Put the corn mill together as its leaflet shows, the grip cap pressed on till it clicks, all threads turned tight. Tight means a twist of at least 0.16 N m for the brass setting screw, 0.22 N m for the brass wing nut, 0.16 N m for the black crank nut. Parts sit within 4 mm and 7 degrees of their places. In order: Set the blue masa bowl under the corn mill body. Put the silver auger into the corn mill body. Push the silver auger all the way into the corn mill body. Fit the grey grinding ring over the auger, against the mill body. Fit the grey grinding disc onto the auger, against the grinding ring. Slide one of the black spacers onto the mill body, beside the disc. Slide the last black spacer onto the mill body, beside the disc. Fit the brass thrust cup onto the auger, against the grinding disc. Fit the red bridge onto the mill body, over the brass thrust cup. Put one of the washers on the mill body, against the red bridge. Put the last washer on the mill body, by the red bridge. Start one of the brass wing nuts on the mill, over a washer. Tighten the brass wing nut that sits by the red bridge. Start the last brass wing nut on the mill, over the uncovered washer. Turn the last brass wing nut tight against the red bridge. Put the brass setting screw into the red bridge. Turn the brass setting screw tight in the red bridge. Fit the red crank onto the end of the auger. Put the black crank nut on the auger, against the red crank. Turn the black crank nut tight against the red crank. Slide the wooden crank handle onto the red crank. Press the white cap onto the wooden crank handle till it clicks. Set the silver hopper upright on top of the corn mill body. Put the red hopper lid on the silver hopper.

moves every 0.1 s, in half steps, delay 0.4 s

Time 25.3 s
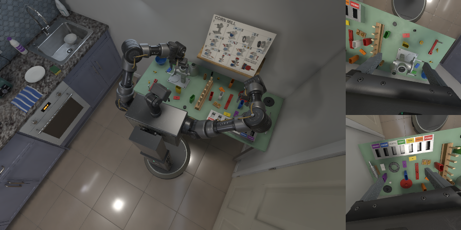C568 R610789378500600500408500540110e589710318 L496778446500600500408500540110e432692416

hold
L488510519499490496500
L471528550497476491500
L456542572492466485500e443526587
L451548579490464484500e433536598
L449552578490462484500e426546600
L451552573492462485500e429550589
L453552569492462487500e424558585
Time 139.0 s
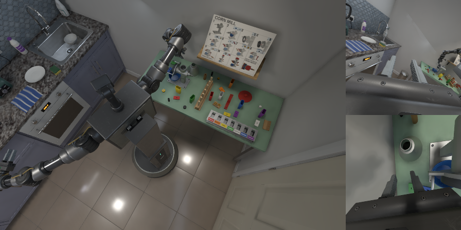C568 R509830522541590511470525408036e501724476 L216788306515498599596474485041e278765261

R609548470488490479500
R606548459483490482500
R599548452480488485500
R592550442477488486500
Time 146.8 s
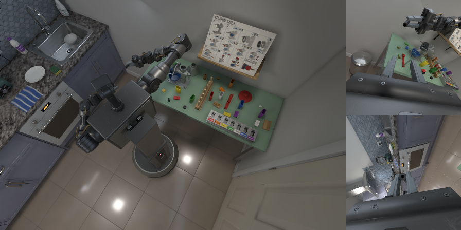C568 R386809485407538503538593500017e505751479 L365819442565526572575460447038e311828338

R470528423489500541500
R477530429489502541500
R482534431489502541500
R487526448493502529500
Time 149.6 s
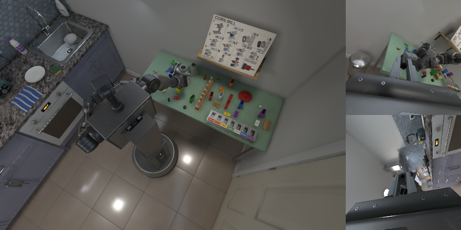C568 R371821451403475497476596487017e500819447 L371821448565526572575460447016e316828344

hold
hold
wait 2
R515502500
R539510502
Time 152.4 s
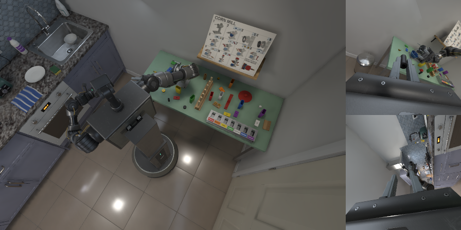C568 R398810449403475497476596487034e520791451 L349806437565526571575460447016e299819336

B500500490
B500500482
B500500475
R502500501 B500500468
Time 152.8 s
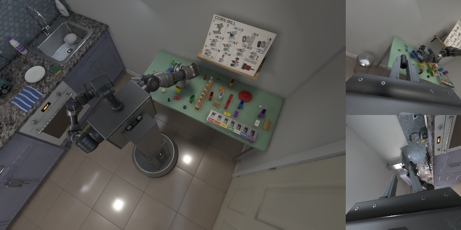C568 R398810449403475497476596487034e520791451 L350806437565526572575460447016e299819336

L502498501 B500500461
B500500454
R503500499 B500500448
B500500442
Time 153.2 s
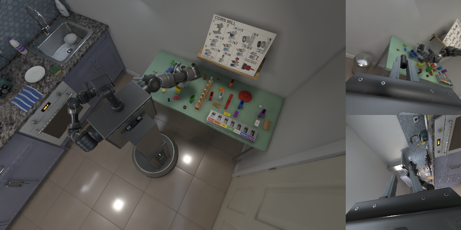C568 R403810450403475502475596488034e525791446 L354806440568526569572460444016e299819341

L502500501 B500500437
B500500431
B500500427
B500500423
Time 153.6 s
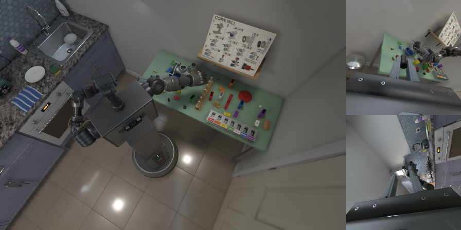C568 R416810451404475514474596491034e537791432 L367806447576526560565460435016e300819356

B500500419
B500500416
L501500498 B500500413
B500500413
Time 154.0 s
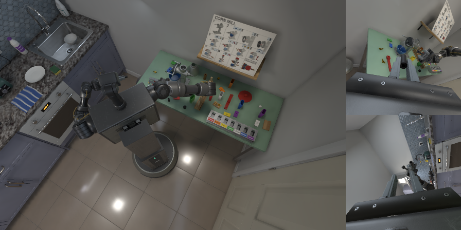C568 R437810449408475532473596496034e552791407 L387806455586526544551460424016e304819378

B500500412
R501500498 B500500410
B500500409
B500500410
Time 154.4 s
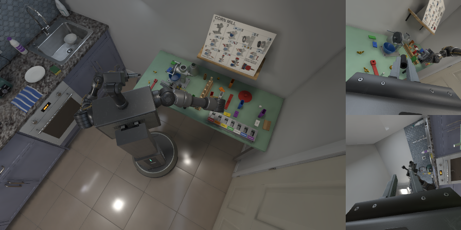C568 R462810441419475552472596503034e563791373 L415806459594526522532460414016e316819404

B500500412
L500498500501500498500 B500500415
L498498499 B500500418
B500500420
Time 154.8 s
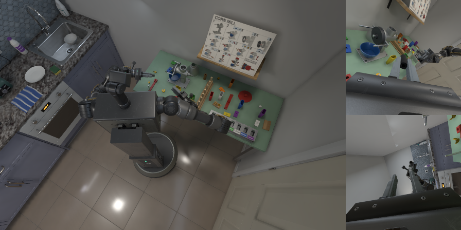C568 R482810429432475569474596509034e566791336 L440806457597526501512460409016e334819427

B500500423
B500500428
B500500434
R499498502 B500500438
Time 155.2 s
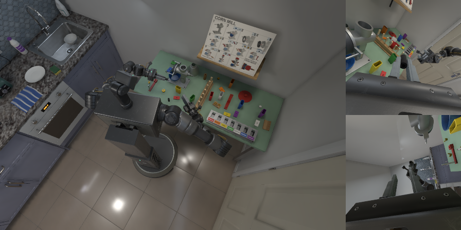C568 R503810408454475585477596516034e560791300 L471806446593526475486460409016e357820445

L497500501 B500500443
B500500449
R497500501 B500500456
B500500463
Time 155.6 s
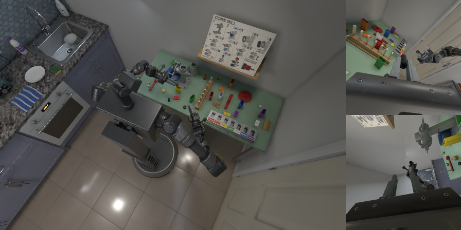C568 R514810391470475592480596520034e547791271 L489806434587526458470460414016e379820455

B500500470
B500500477
L497500503 B500500484
R499500502 B500500492
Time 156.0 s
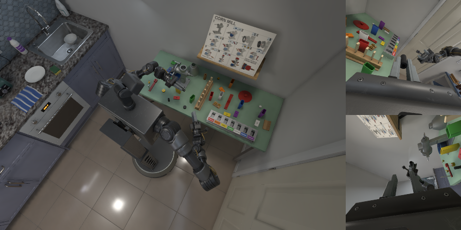C568 R520810374487475596484596523034e535791253 L503806420579525444455460420016e396820459

hold
hold
hold
hold
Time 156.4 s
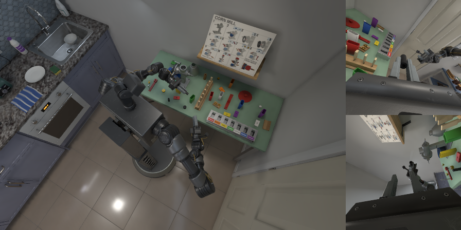C568 R522810366493475597486596524034e528791244 L508806414574525438450460423016e404820460

hold
R500504500 L500504500
R500514500e500516500 L500514500e500514500
R500530500e500530500 L500530500e500532500
R500544500e500544500 L500544500e500544500
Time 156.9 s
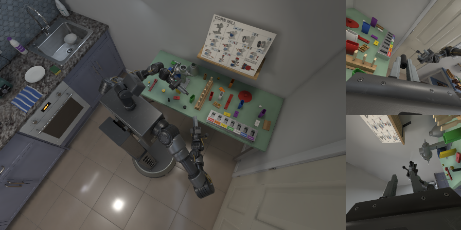C568 R522810366494475597486596524034e528791244 L508806414574525438450460424016e405820460

R500554500e496552501 L500554500e497550497
R500554500e496552501 L500554500e497550497
R498550499e497548501 L498548499e498548499
R498546499e500546500 L500544500e500544500
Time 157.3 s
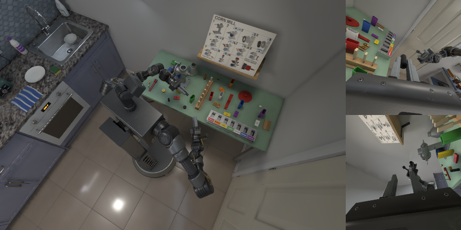C568 R522814366494475597486596524034e528794244 L508810414574525438450460423016e404823460

R500544500e500544500 L500544500e500544500
R500542500e502542501 L500542500e500544500
R500540500e502542501 L500540500e502542501
R500544500e500544500 L500544500e500544500
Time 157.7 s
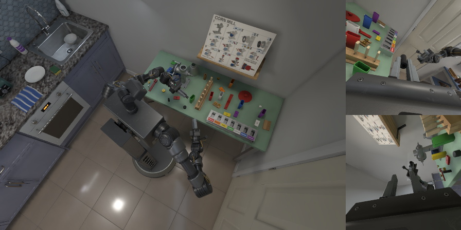C568 R522824366494475597486596524034e527805244 L508820414574525438450460424016e404833460

R500542500e500544500 L500542500e500542500
R499536502e504538499 L497534501e501540503
R499522502e506526500 L497522501e504530506
hold
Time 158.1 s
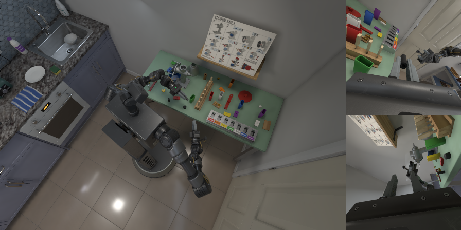C568 R522834366494475597486596524034e527813244 L508830414574525438450460423016e404841460

L500500500
hold
hold
hold
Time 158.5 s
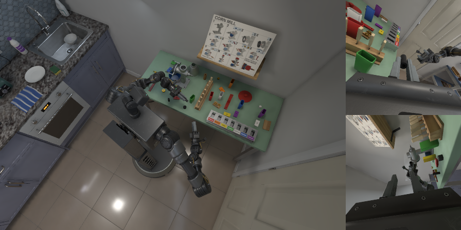C568 R522840366494475597486596524034e528821244 L508836414574525438450460423016e404849460

L483476526
L466452554
R498500499 L450440576
L444446581
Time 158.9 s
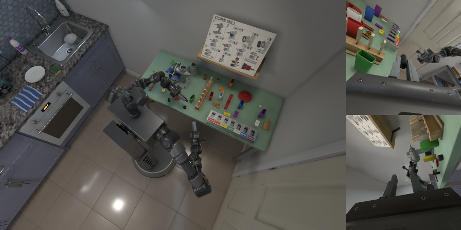C568 R522840366494475597486596524034e528821244 L508836414574525438450460423016e405849461

L441452584
L442460588501502498500
L441468592502504492500
L442474595504506487500e441472525
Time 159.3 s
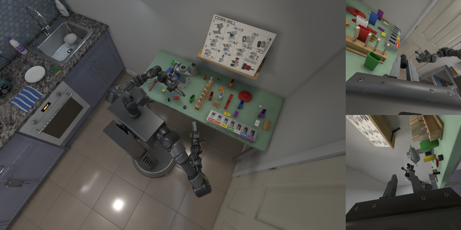C568 R522840366494475597486596524034e528821244 L501827425574526438450460423016e400844467

L443482597506506483500
L448490597506506483500
L453498600506504483500
L457502602506502483500e453462521
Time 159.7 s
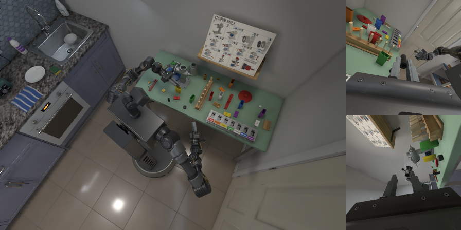C568 R522840366494475597486596524034e528821244 L489819443574524437447462424016e388836477

L460508605506498483500e455454523
L464514606506496483500
L469520608506494483500
L474526607507492483500
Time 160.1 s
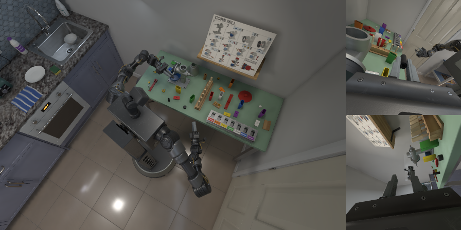C568 R522840366494475597486596524034e528821244 L479818464574517435440472425016e377830481

L481530610507490483500e505444523
L486534607507488485500
L494538609507486485500
L504542604509484486500e558454517
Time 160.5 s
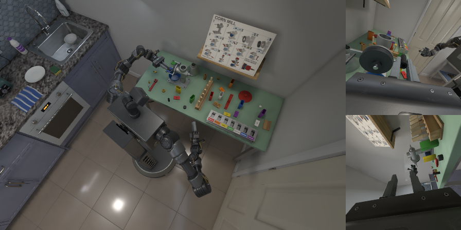C568 R522840366494475597486596524034e528821244 L472821485578510438440482422016e371821485

L525540586511484487500e565474506
L542536558507486490500
L536522531504490493500
hold
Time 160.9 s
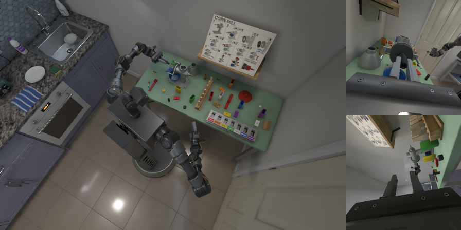C568 R522840366494475597486596524034e528821244 L469827504582504444444491418016e375810489

L504502499
hold
hold
hold
